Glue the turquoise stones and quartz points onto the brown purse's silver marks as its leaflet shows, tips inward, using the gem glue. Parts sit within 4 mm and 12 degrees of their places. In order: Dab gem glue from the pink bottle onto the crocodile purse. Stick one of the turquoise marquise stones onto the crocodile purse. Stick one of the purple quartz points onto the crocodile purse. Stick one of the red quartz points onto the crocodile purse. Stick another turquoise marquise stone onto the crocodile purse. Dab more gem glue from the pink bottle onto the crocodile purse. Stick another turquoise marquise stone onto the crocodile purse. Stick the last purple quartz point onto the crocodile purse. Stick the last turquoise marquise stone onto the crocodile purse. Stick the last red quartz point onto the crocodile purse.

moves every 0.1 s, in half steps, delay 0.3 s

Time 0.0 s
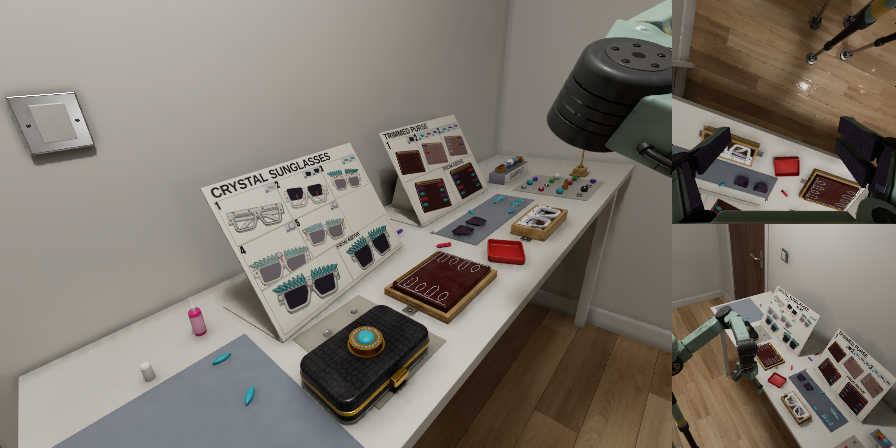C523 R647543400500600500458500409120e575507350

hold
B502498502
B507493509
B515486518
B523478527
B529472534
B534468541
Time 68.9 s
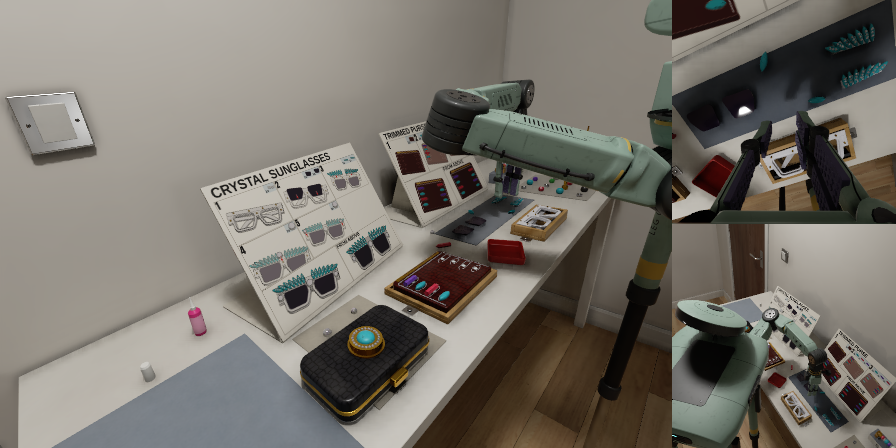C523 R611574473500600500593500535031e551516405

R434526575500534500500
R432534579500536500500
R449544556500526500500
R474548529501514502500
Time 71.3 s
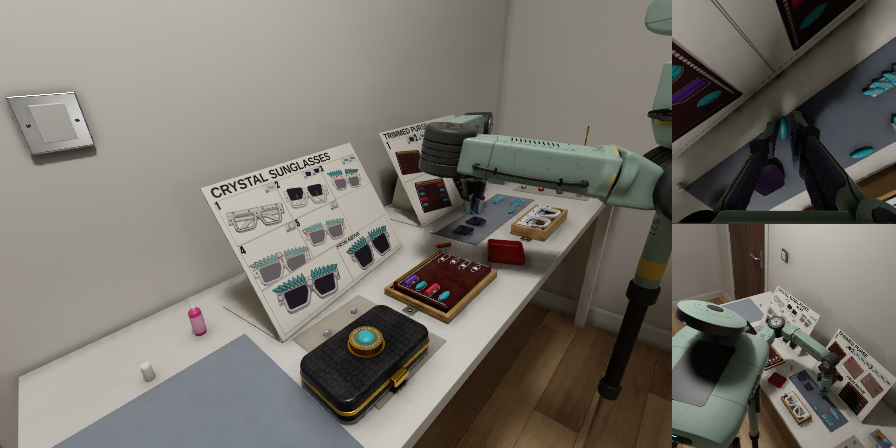C523 R596592490500600500600500509016e550530412

hold
R497506500500500500497
hold
hold
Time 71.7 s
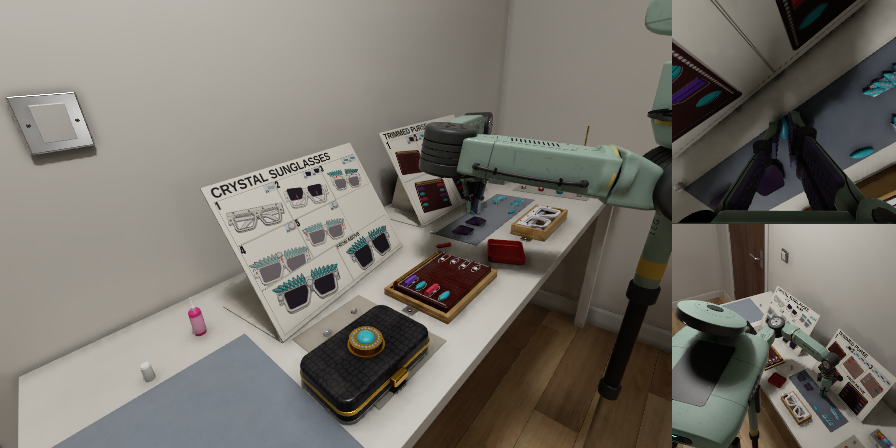C523 R596592490500600500600500509011e550530412

R498478497
R495452494500502500500
R489436476500508500500
R478436454500516500500
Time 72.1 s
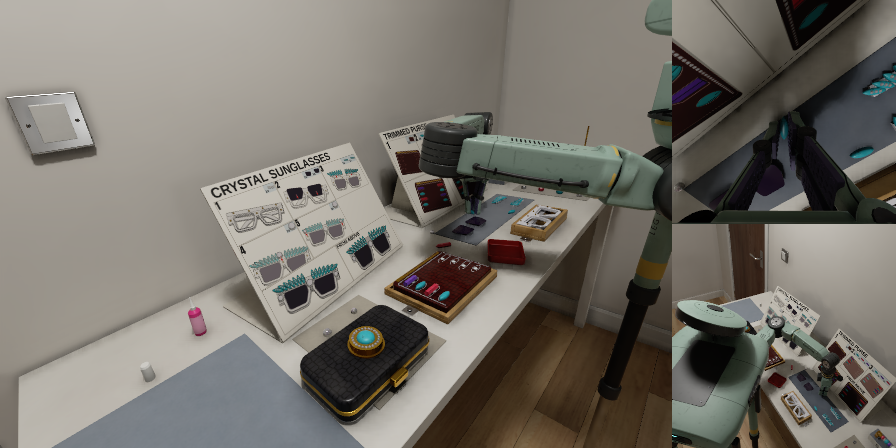C523 R596592490500600500600500509010e550530412

R462458426500524500500e477492422
R451480404500532500500e471508399
R446496395498536501500e473518388
R445498391497536500500
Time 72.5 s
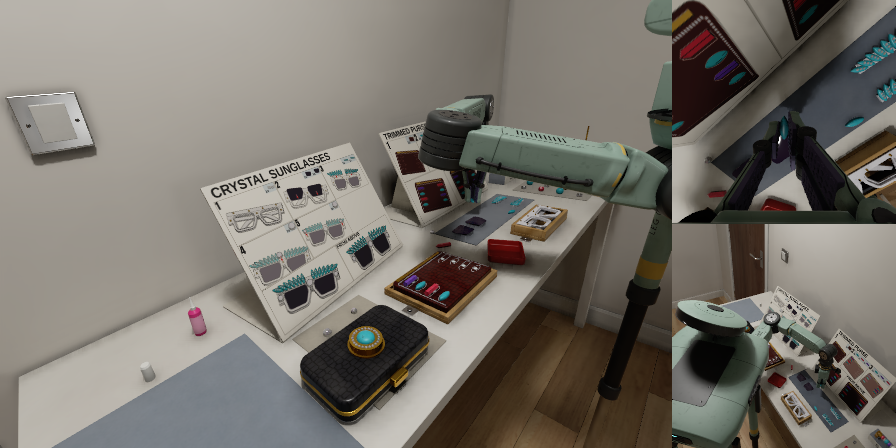C523 R592580483500600501600500501010e549524406

R443500385497538500500
R443502388497538500500
R444502389497536500500e511516369
R443502385499538498500e528500361
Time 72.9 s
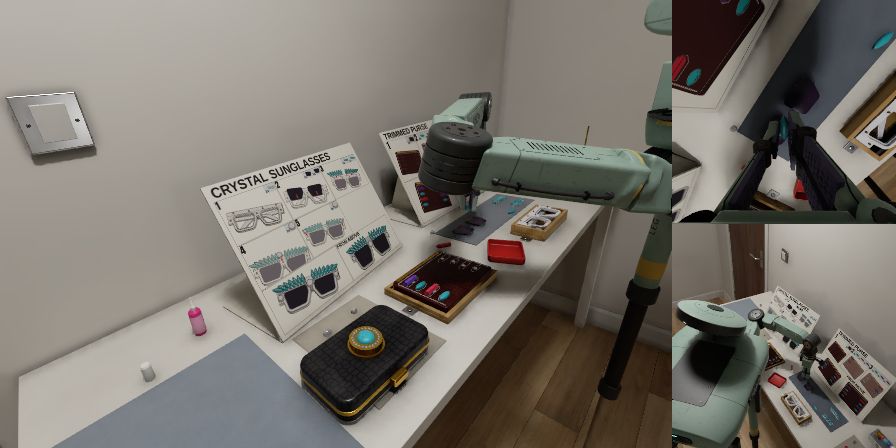C523 R581578460500600501597500475010e544527382

R445500386500538500500e538508364
R442500386498536501500e550500370
R444502389497536500500e559496378
R450506397497534500500
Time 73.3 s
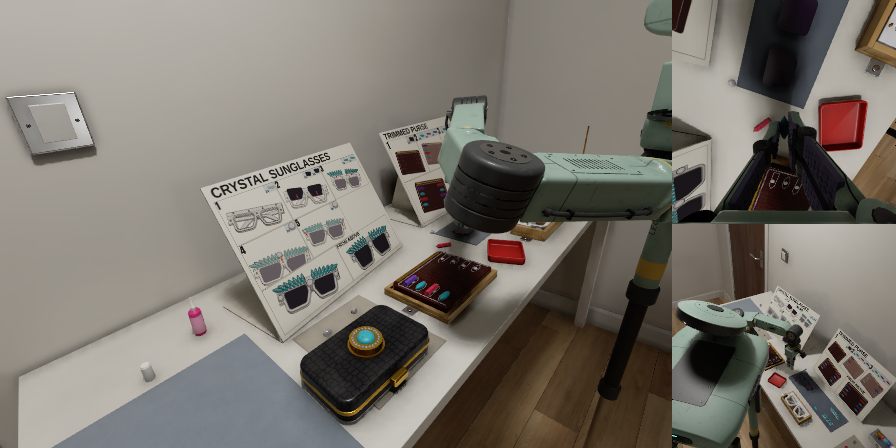C523 R569578436500600501586500450010e546530353

R463522425498526501500
R478536457498514501500
R490538483
R496532495
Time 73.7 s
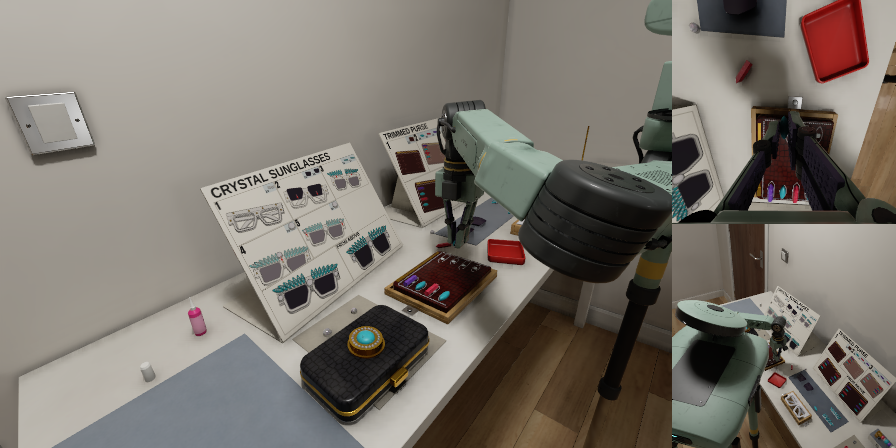C523 R558579414500600501571500430010e558532327

R500518500
hold
hold
R500502500500500500506
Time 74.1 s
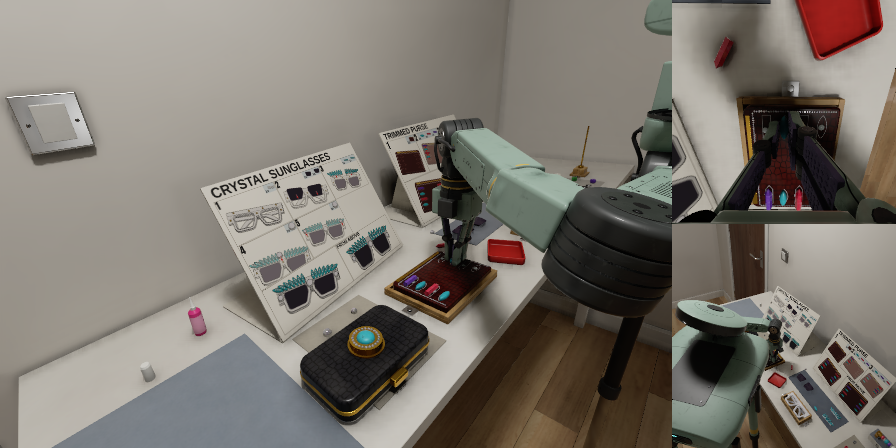C523 R556587410500600500568500427010e561537321

hold
hold
hold
R500498500
R500486500
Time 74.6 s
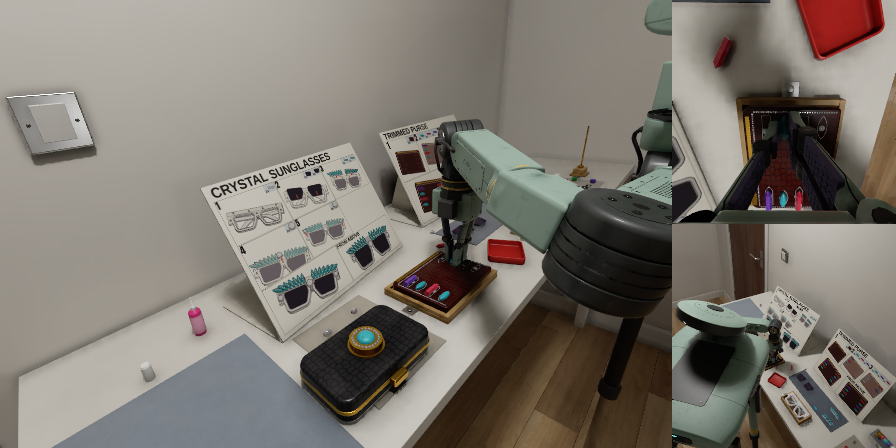C523 R556586410500600500568500427013e561538321

R501470504500496500500
R504456512500488500500
R508462534501468502510
R517480562503440500500
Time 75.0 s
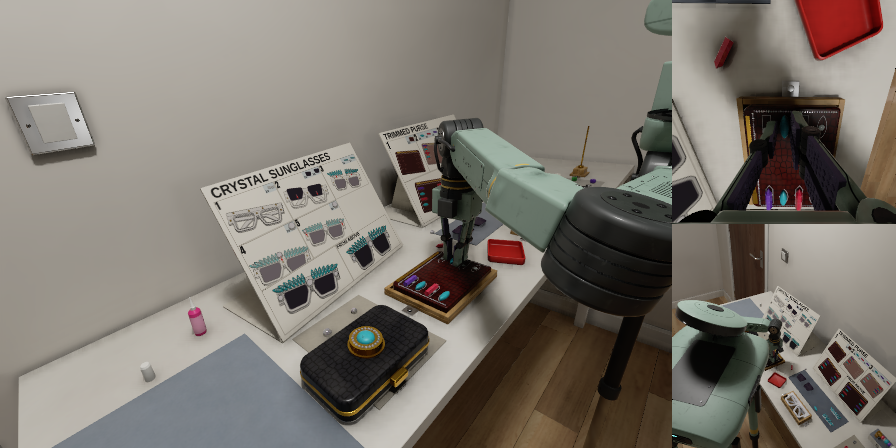C523 R556585410500600500568500427016e561537321

R523496583503420500500
R521500587504414502500
R515500586504412502500
R503500583506412501500
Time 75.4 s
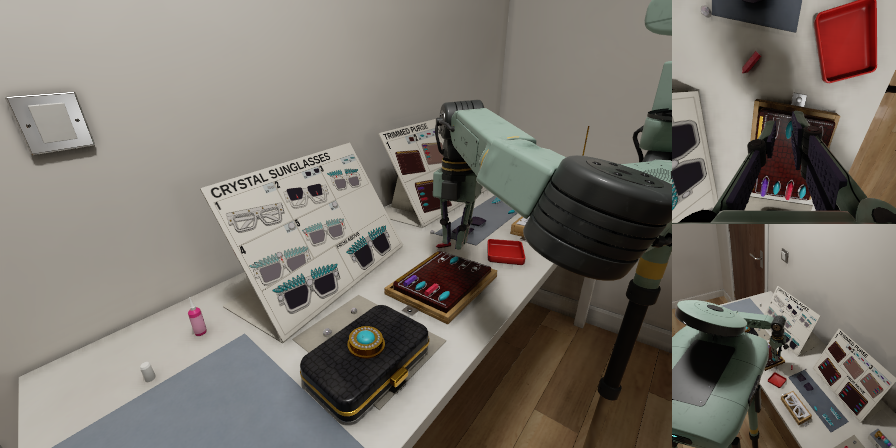C523 R558578418499600501584501446023e557530328

R484502582506412501500
R465500574506412501500
R450500570507412500500e489484558
R442500566507414500500e490490553
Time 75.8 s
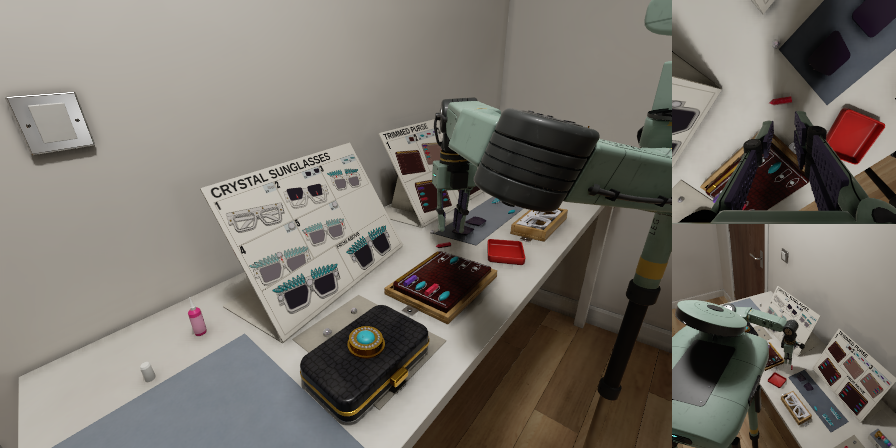C523 R561578436497600502600503506026e551519345

R438500567507412500500e492490556
R438500567510414500500
R437500565510414500500e488514554
R435500567509412498500e485528559
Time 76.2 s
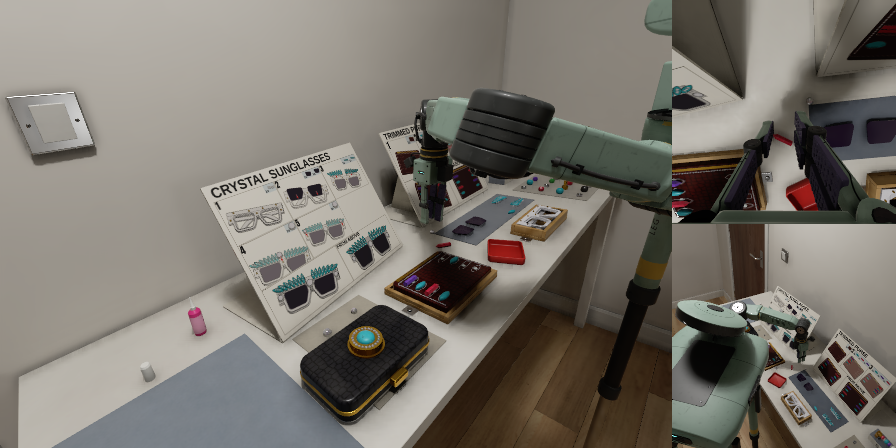C523 R551578451496600503576501565026e549515359

R436502568509414498500e490522563
R437502565509414498500e498506564
R437500565509414498500
R435500567509412498500
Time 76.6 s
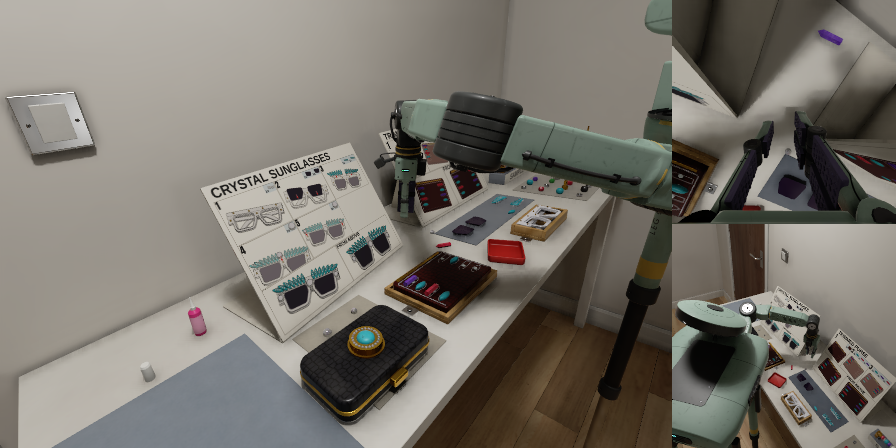C523 R538578465495600506522495597026e546516372

R440506563509416498500
R442512559510422500500
R452524546507438500500
R470538527504462502500
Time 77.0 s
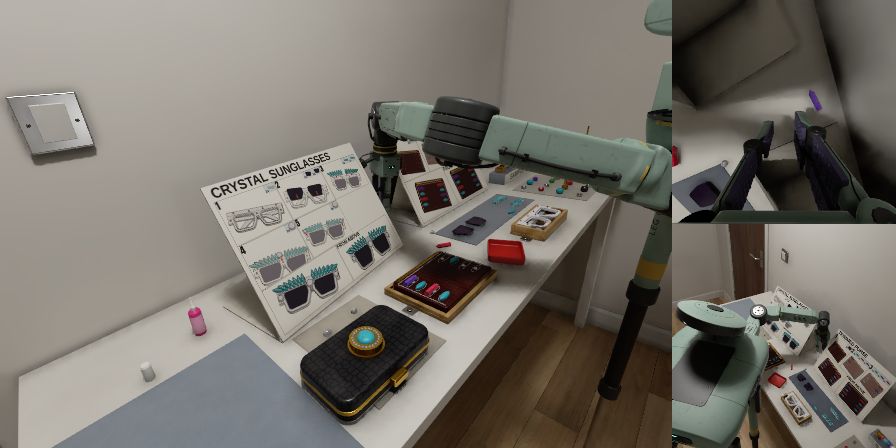C523 R525578480493599507459491591026e547517387

R488538511501484502500
R497522502
hold
R499500498
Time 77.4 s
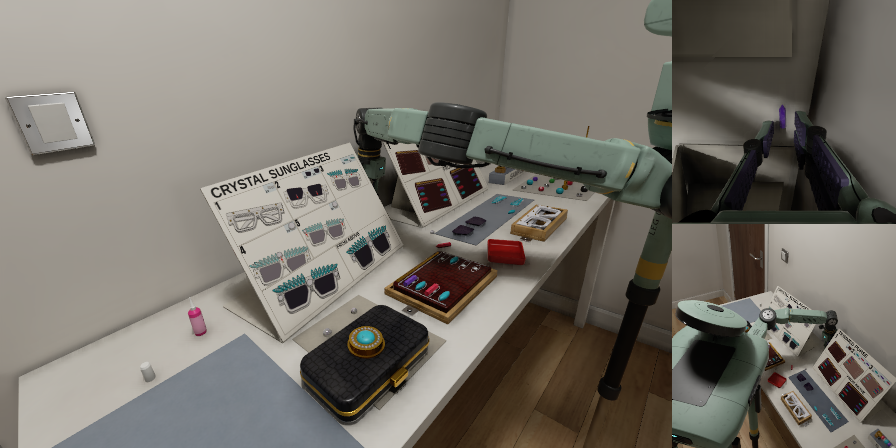C523 R515583490490599508424488564026e548521398

hold
hold
hold
R499500498
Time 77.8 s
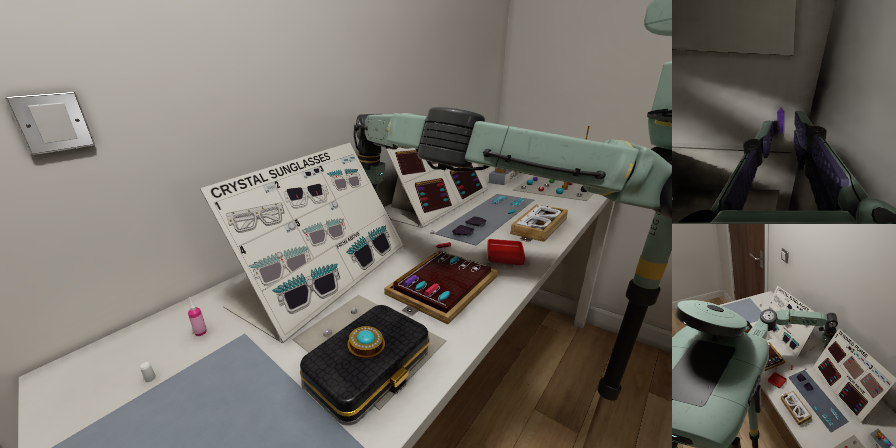C523 R515585490490599508423487562026e548522399

hold
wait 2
R502518499500500500494
R503534498
R500538497
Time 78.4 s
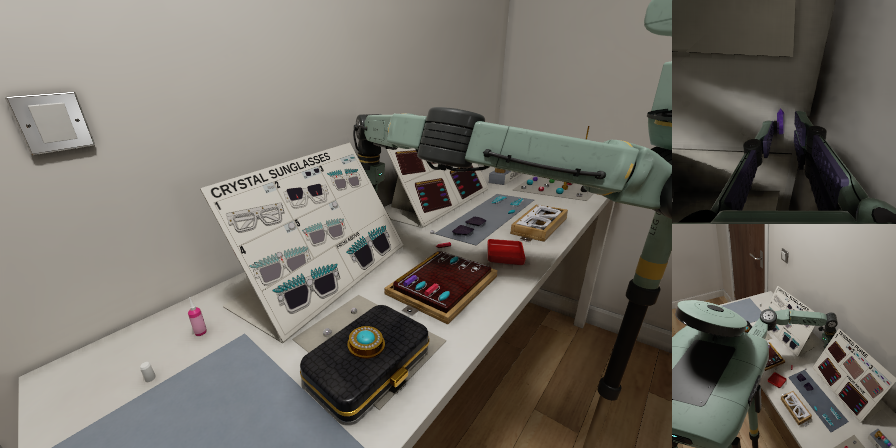C523 R515586490490599508423487562026e547522399

R500528500
R500516500
hold
R500506500500500500497
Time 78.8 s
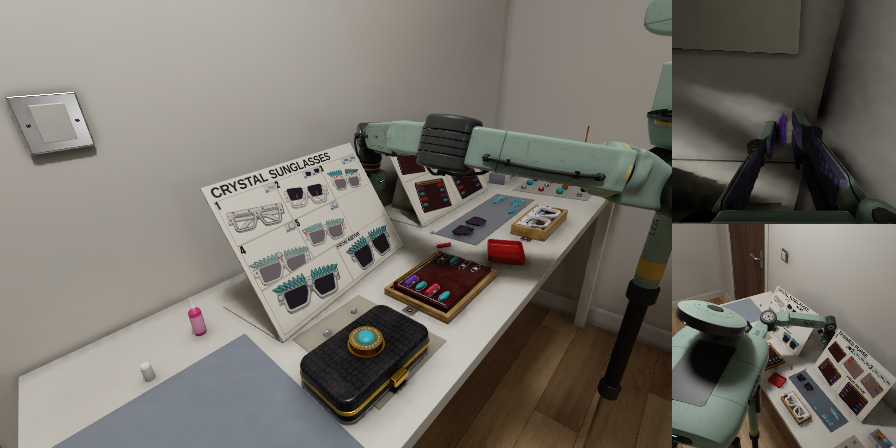C523 R515592489490599508423487562020e547524398

hold
R500506500500500500489
hold
R498504501
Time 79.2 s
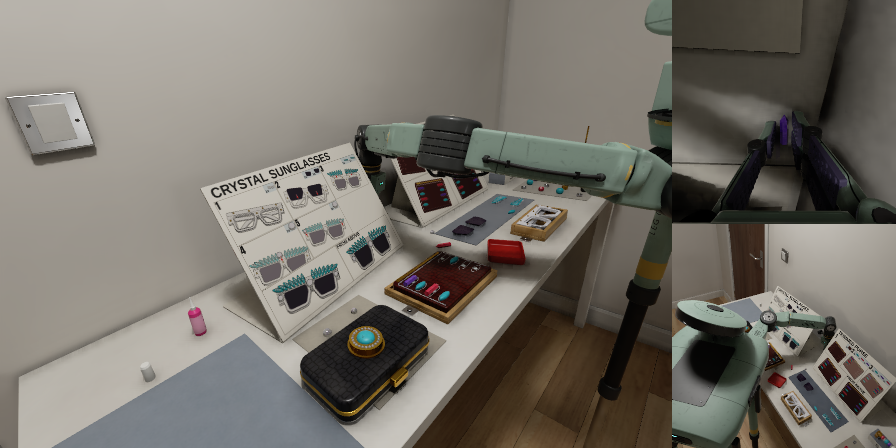C523 R515592489490599508423487562018e547525398

hold
hold
R500502500500500500497
hold
hold
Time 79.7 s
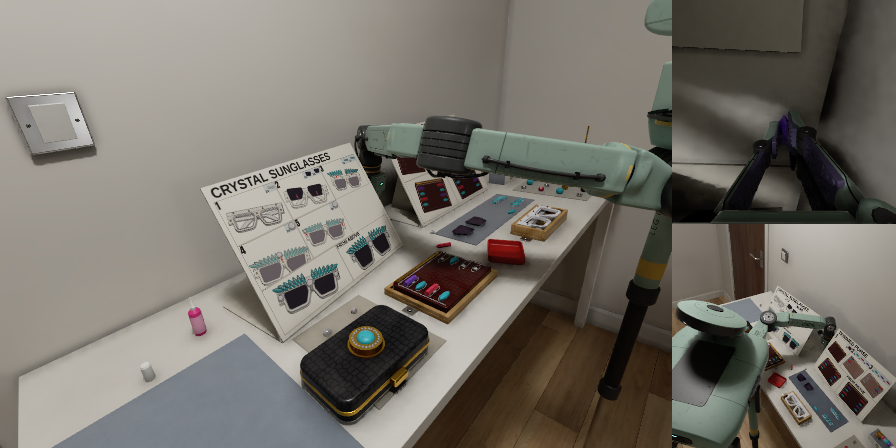C523 R515593489490599508423487562010e547525398

R500470500
R505436496
R519416486500502500500
R538420471
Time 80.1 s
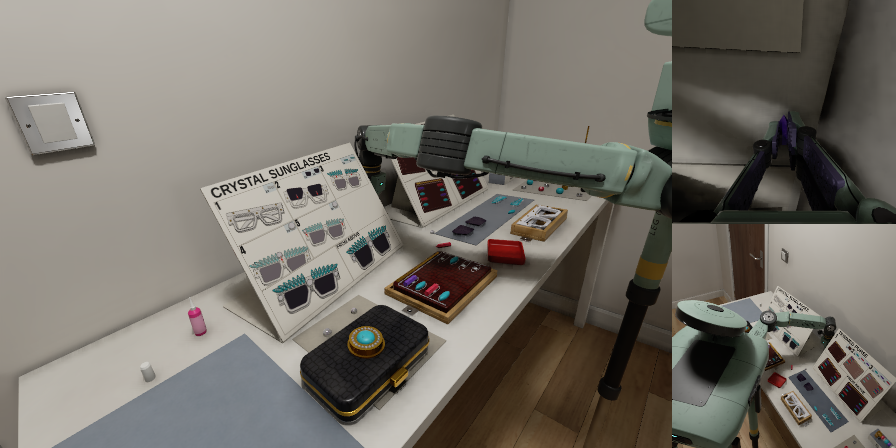C523 R515593489490599508423487562010e547525398

R561444454499502498500
R583470437496504495500e496482428
R601488424496506495500e490502417
R607498419496506495500e496498418
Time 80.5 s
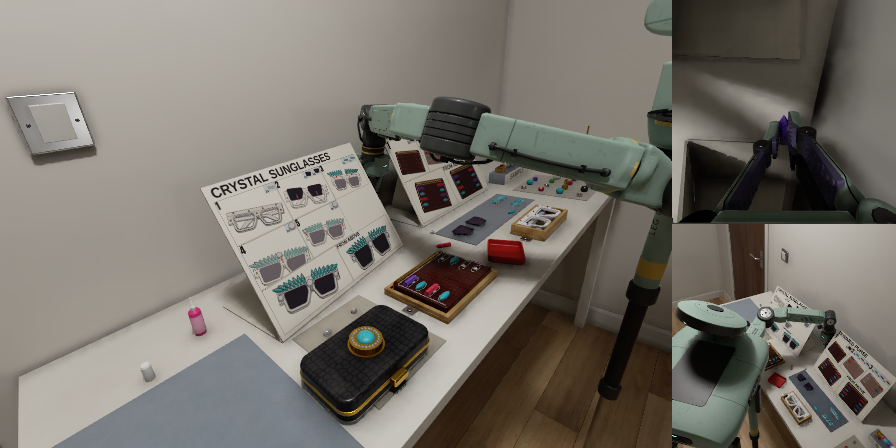C523 R519578486490599508423487563010e548517394

R606500415495504494500e505486424
R601502411495504494500e511484424
R583502405495506494500e513488418
R565502393495506494500e517494407
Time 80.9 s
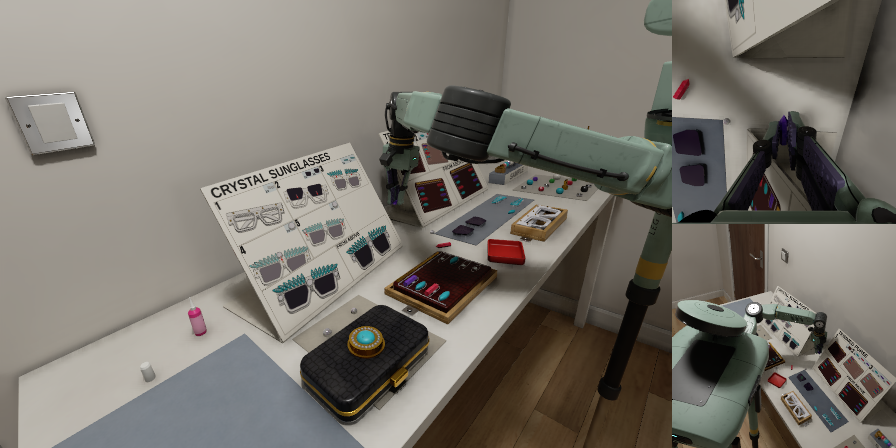C523 R539573472492599507426489566010e547514377

R541500382495504494500e524504392
R522500373495504494500e532512383
R508502364495506494500e544520372
R501502364495506494500e555526374
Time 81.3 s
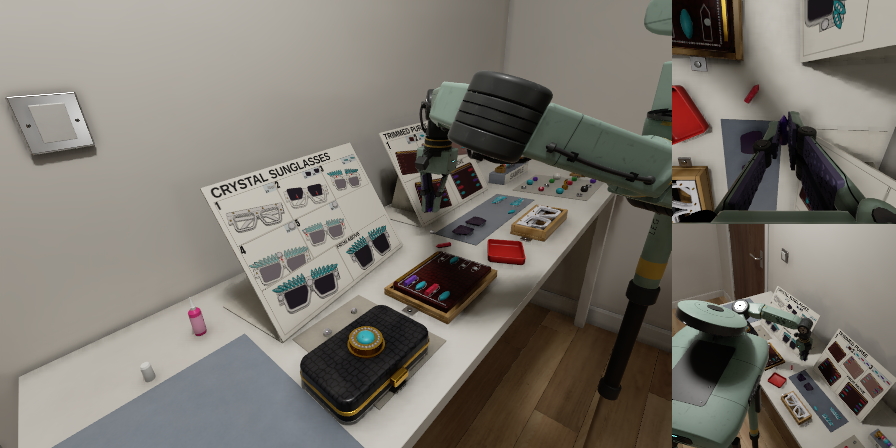C523 R557573451494600505428493569010e550510358

R499510368494504495500e563530380
R497522382495504496500e562536396
R498542421498504497500
R500556453498502497500
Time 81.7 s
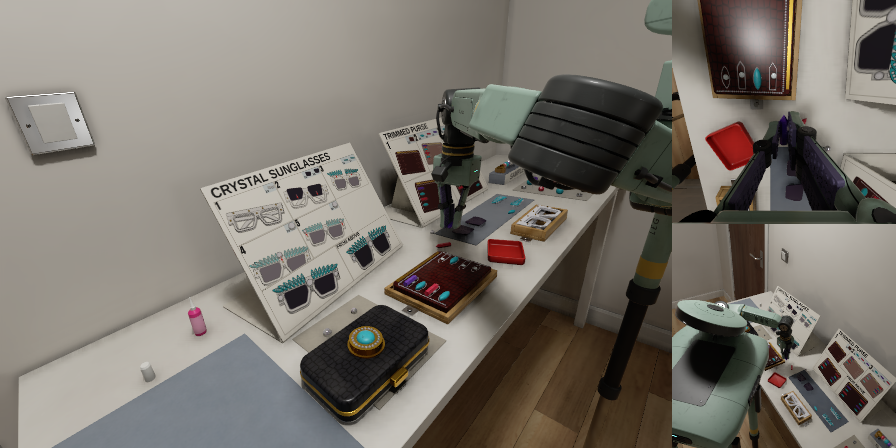C523 R560573424498600503430497571010e559514332

R500552480
R501538494
R500520500
hold
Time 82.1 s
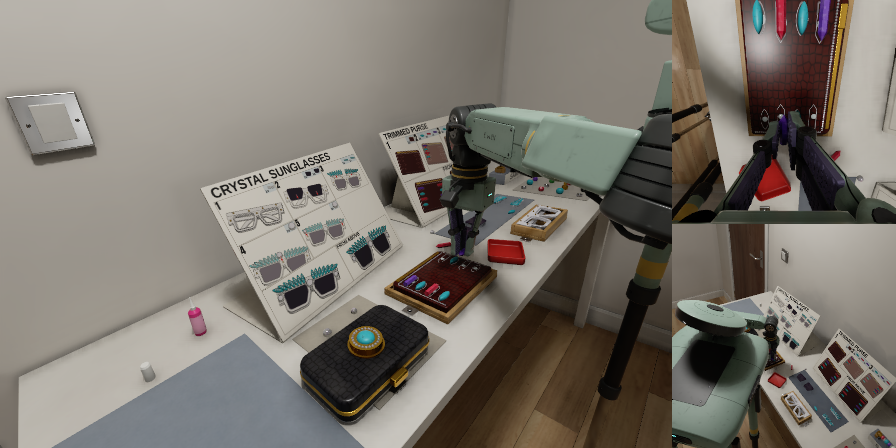C523 R559581406500600501432499573010e569522315

hold
R500504500500500500503
hold
R500498500
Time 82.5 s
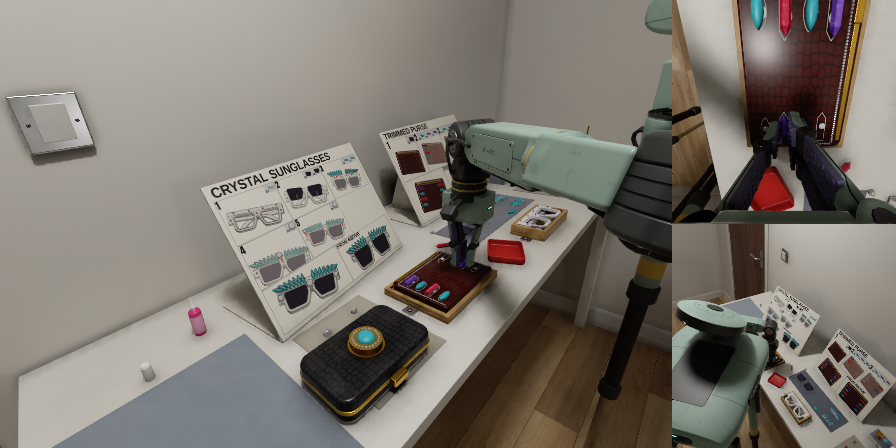C523 R559586405500600500432500573010e569524315

R500484500
R501470502500504500500
R506458508500510500500
R519464526500530500513
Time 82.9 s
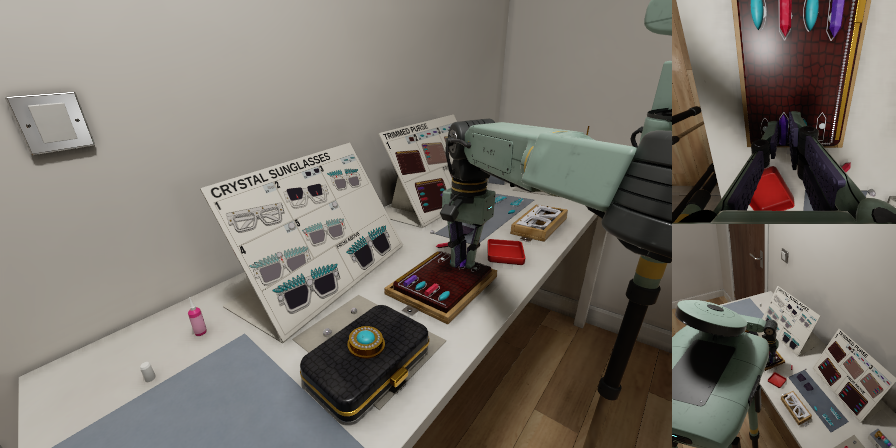C523 R559586405500600500432500573013e569524315

R536482548500556500500e459504546
R550496563500574500500e445512564
R556502568500582500500e441514575
R555500566500582500500e444510582
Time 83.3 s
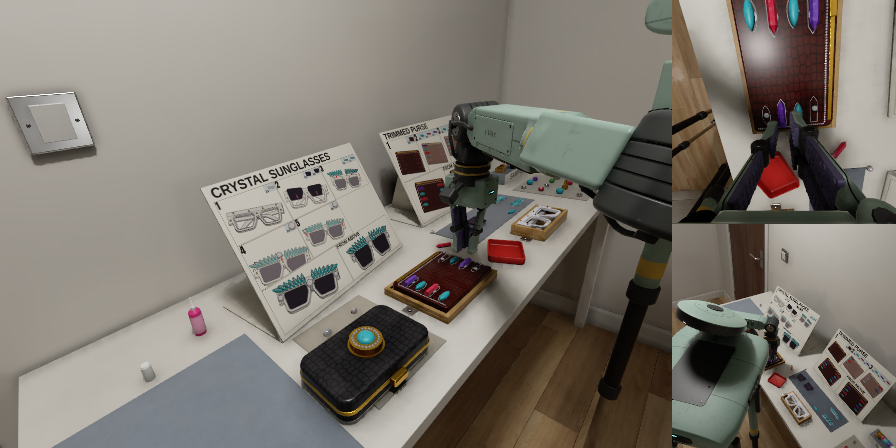C523 R562578409500600500444499583017e568521317

R554500565500580500500e449510588
R553500568500582500500
R553500568500582500500
R552500566502580499500
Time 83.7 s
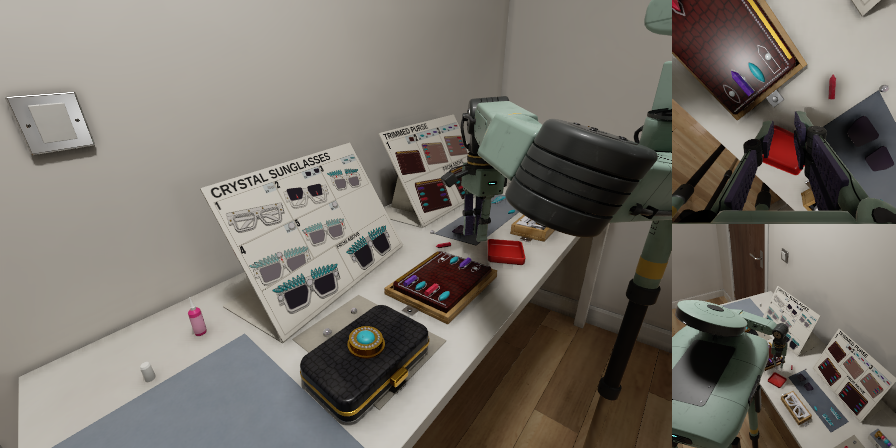C523 R574578423500600500500500600026e556523332

R555500566502580499500
R553500568502582499500e477518610
R553500568500582500500
R555502566500580500500
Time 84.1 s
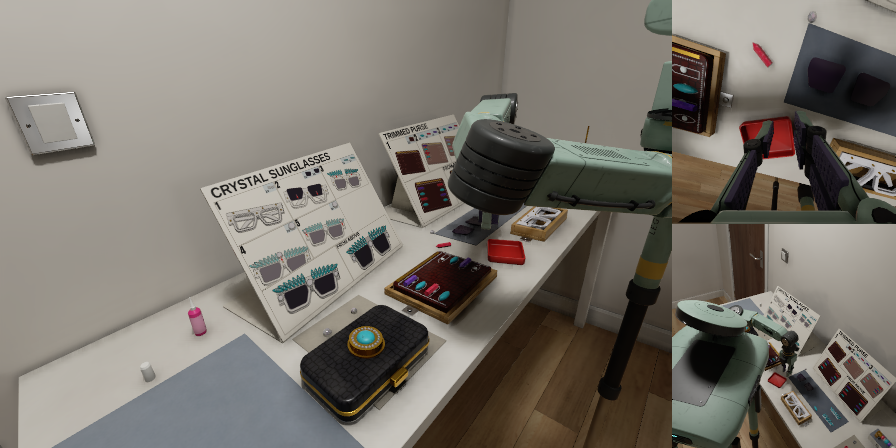C523 R585578437500600500556500583026e547524353

R554500565502578499500
R553500568502582499500
R553500568500582500500e510518603
R554500565500580500500
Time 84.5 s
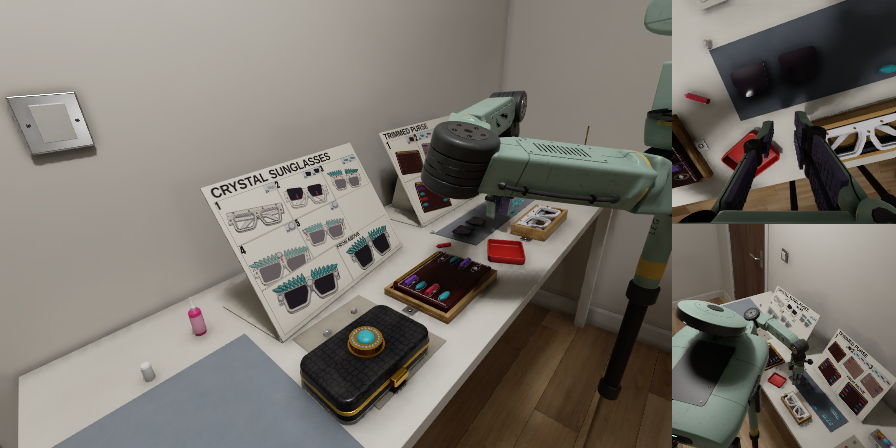C523 R597579451499600500593501536026e544526376

R554500565502580499500
R552500566502582499500
R552500566502580499500
R553504563502578499500
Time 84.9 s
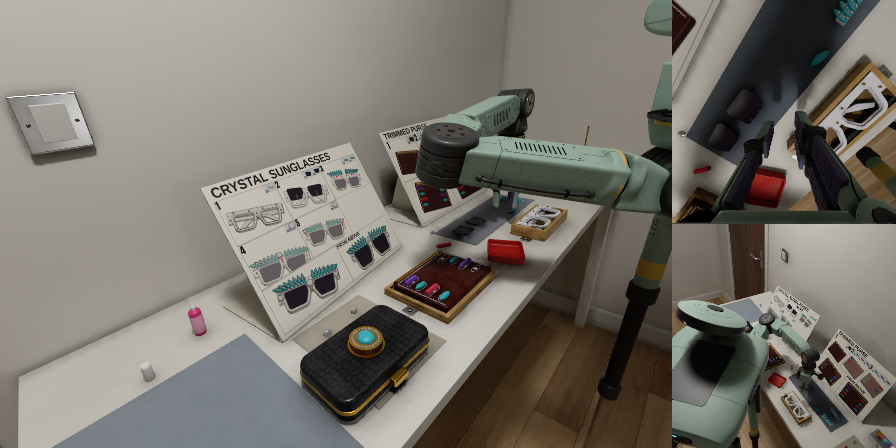C523 R608578466500600499597500477026e546529399

R549512558502570499500
R535524544503554500500
R519538526503532500500
R507536510502512499500e502528509
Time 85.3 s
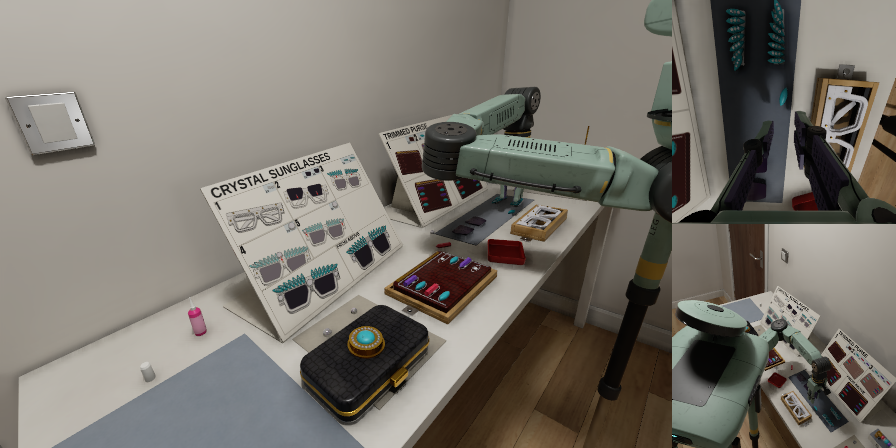C523 R619579479500600499568499427026e553532417

hold
R500504500500500500500
hold
hold
